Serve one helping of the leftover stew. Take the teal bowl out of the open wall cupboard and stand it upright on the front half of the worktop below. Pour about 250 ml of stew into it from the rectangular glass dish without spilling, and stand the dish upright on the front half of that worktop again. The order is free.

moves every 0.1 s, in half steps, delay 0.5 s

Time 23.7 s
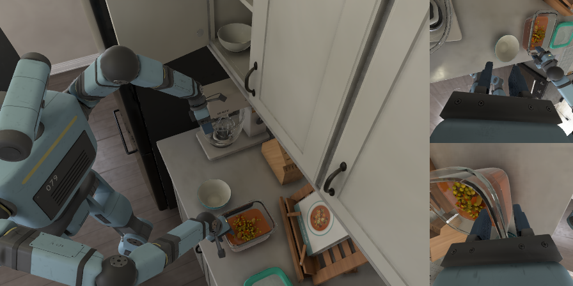C550 R501814393540590517417543464044e430717321 L485749477529592473517468407033e431634433

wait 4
R500496500500500498500
R500492502
R500482502503500496500
R500470502
R498454502
R496444501
R492424499
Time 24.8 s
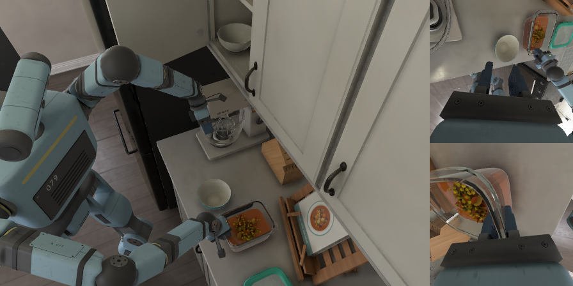C550 R501814393539590517417543464015e430717321 L485749477529592473517468407033e431634433

R491418496
R490426498e493444470
R488436500
R492446501504500487500
R496456499
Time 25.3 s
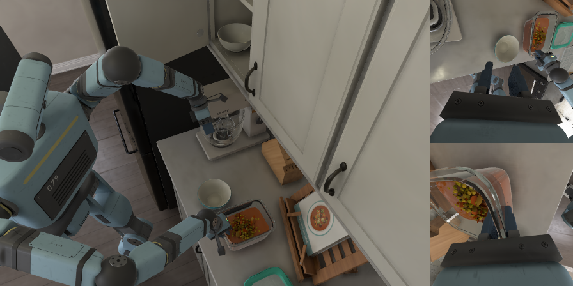C550 R499807394534592516415538463015e430710318 L486749477529592473517468407033e431634433

R498468500
R498476500
hold
hold
hold
